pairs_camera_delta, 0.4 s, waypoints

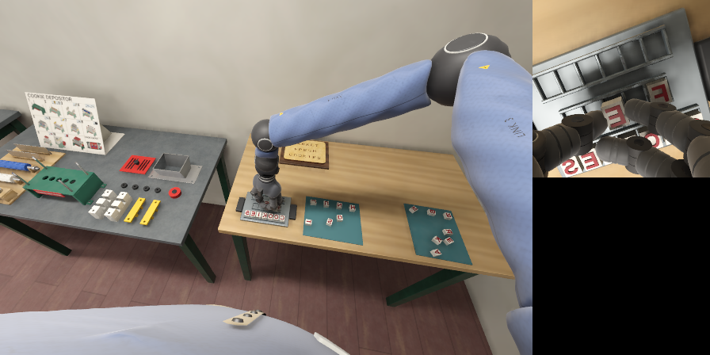R 2 112 882, 0 64 77, 84 42 -35, 2, tips 0 -24 177, 15 12 177, -15 -11 160. Base. Camera 801, 0 -64 -77

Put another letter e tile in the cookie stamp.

position x=-1 y=+8 z=+9 rotation rx=+0.0 ry=-0.1 rz=+0.7 grip=-2 thumb thumb_x=+0 thumb_y=+3 thumb_z=-1 index index_x=+0 index_y=-5 index_z=-2 middle middle_x=+0 middle_y=+0 middle_z=+0 | base forward=+0 left=+0 turn_left=+0.0
